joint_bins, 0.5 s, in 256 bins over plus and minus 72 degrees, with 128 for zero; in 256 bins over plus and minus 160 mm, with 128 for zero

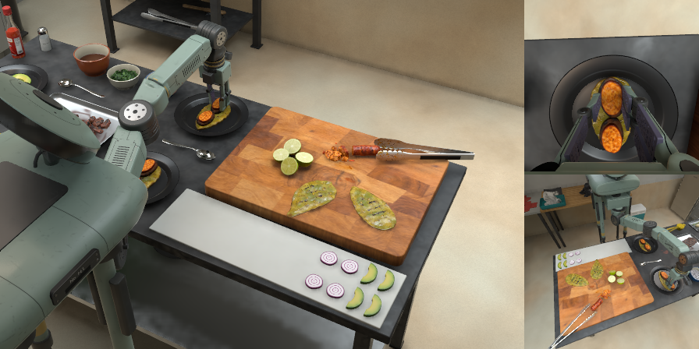R joints -26 104 86 32 88 97 -5, 934 119 40, 11 2 -99, -2 -100 -2, 33. Torso joints 534. Base. Camera -512 -810 1228, 67 36 -66, 48 -88 1

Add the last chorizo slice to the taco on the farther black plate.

129 128 128 126 128 129 129 89 128 128 128 128
